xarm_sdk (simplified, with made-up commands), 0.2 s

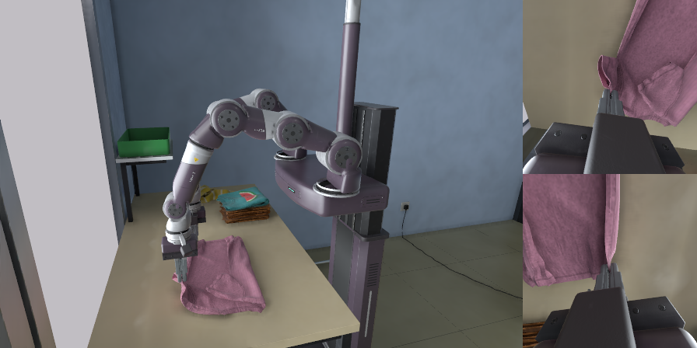R 458 -155 37, 0 0 -100, 100 0 0, 5. L 510 136 78, 1 0 -100, -100 0 -1, 3. Base. Camera 498 962 639, -25 -92 -30, -96 26 0
right.set_servo_cartesian([458.4, -155.0, 36.9, 180.0, -0.1, 90.0])
right.set_gripper_position(47)
left.set_servo_cartesian([510.0, 136.4, 78.4, -179.4, 0.1, -89.8])
left.set_gripper_position(24)
base.move(0.0, 0.0, 0.0)

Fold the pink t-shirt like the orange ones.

right.set_servo_cartesian([449.8, -155.4, 40.0, 180.1, -0.1, 90.0])
right.set_gripper_position(63)
left.set_servo_cartesian([484.0, 136.9, 87.6, -179.8, 0.2, -89.9])
left.set_gripper_position(13)
base.move(0.2, 0.0, 0.0)
